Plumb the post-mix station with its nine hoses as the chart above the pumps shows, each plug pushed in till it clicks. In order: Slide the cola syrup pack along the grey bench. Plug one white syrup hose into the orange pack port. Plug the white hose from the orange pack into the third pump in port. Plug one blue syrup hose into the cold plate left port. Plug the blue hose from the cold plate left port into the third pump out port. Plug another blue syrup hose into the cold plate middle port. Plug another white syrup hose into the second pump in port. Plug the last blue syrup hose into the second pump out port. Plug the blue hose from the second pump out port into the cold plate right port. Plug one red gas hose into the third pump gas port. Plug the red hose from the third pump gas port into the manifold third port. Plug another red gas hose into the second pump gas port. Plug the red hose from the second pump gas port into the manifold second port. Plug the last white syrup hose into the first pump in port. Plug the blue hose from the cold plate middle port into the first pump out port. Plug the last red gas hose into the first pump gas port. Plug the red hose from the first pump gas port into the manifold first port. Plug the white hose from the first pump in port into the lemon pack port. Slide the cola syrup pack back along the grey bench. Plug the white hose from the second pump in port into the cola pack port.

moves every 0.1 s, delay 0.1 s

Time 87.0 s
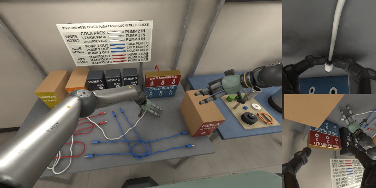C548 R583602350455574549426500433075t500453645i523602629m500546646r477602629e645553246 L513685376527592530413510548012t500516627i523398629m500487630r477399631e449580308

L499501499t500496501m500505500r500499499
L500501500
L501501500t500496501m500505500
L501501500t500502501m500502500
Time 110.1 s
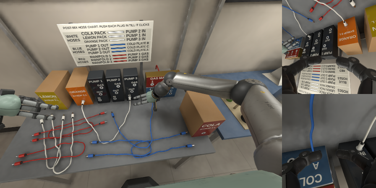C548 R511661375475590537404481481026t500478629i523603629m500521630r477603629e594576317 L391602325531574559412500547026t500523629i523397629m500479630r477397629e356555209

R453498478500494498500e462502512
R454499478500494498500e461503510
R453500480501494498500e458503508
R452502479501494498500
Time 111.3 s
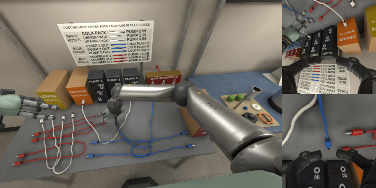C548 R454670352475592531410490457026t500478629i523603629m500521630r477603629e543583321 L391602325531574559412500547026t500523629i523397629m500479630r477397629e357555209

Re497501499
hold
hold
R500508502t500501500m500498500
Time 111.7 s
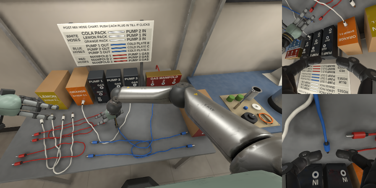C548 R453673352475592531410490457026t500478629i523603629m500521630r477603629e541583320 L391602325531574559412500547026t500523629i523397629m500479630r477397629e357555209

R500516505t500504500m500495500
R500521506500501500500
R499520506t500502500m500499500
R500518504t500505497i500498501m500492496r500499501
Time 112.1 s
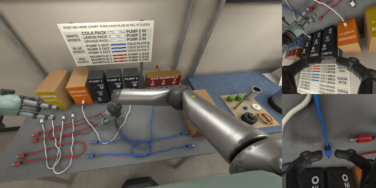C548 R452679355475592531410490458020t500480629i523603629m500517630r477603629e539586319 L391602325531574559412500547026t500523629i523397629m500479630r477397629e357555209

R500512502t500499500i500499500m500499500r500500499
R501506500t500500499m500499500
Rt500505498i500498502m500491496r500498502
Rt500511495i500497503m500482489r500497503
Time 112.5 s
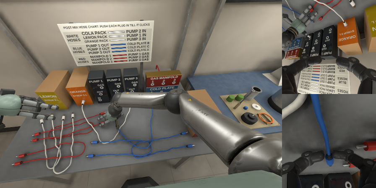C548 R452684356475592531410490458014t500482627i523601630m500514629r477601631e537588317 L391602325531574559412500547026t500523629i523397629m500479630r477397629e357555209

Ri500494505m500484491r500494504
Rt500497504i500501499m500509505r500504496
Rt500495504m500511505
Rt500495504i500504497m500512505
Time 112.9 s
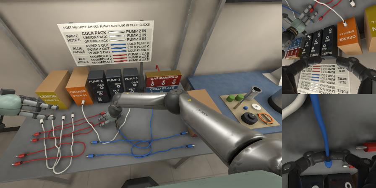C548 R452685356475592531410490458005t500486626i523599632m500508627r477596635e537588317 L391602325531574559412500547026t500523629i523397629m500479630r477397629e357555209

Rt500497504m500504502
R502501501t500502502i500501499m500496500r500501499
Rt500504502
R500502502m500494499
